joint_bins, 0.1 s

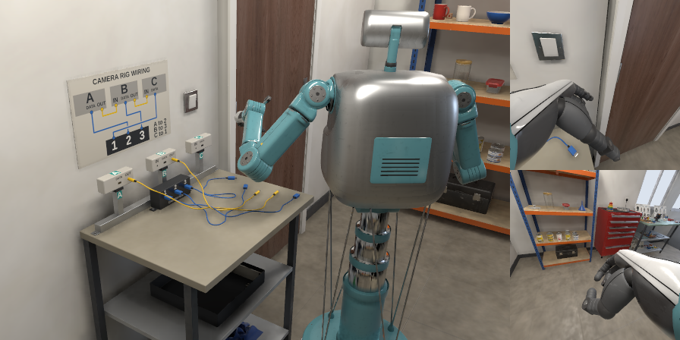R joints 4 22 4 137 -8 -99 86, 430 -369 213, 55 15 -82, 26 -97 0, 10, tips 18 30 107, 17 65 108, 7 44 74. L joints -15 38 29 131 31 -65 76, 430 428 233, 59 -39 -71, -58 -82 -3, 72, tips 15 12 123, 15 -106 124, 6 -44 74. Torso joints 389. Base. Camera -1486 537 860, 92 -6 -39, -6 -100 2

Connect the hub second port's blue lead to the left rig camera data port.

128 128 128 128 128 128 128 25 128 128 128 128 128 128 128 128 128 126 114 129 130 112 124 127 191 128 128 128 128 128 128 128 128 128 128 128 128 128
